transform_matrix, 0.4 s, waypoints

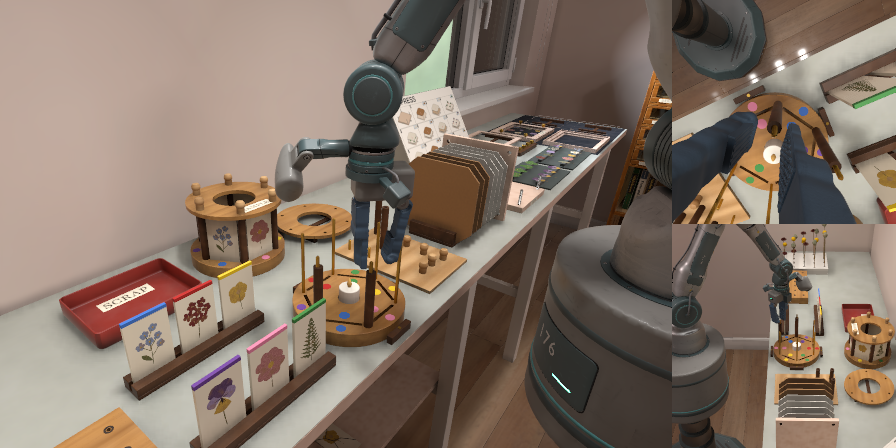R 443 -101 159, 0 -1 -100, 100 9 0, 27. Base. Camera 530 488 496, -6 -90 -43, -100 6 2
matrix: -0.094 0.996 0.004 0.443 0.996 0.094 -0.007 -0.101 -0.007 0.003 -1.000 0.159; gripper: 0.027
base: 0.000 0.000 0.000

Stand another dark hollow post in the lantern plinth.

matrix: -0.094 0.996 0.002 0.427 0.996 0.094 -0.007 -0.166 -0.007 0.001 -1.000 0.194
